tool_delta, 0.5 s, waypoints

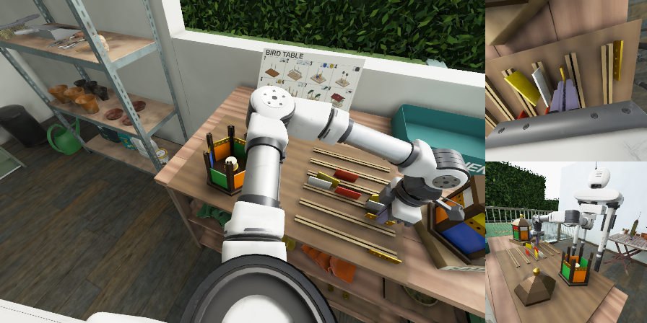R 399 524 244, 0 100 1, -41 1 -91, 2. Base. Camera 576, 0 75 66, 100 0 0

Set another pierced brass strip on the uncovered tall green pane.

R456506402500500500498 B500500500
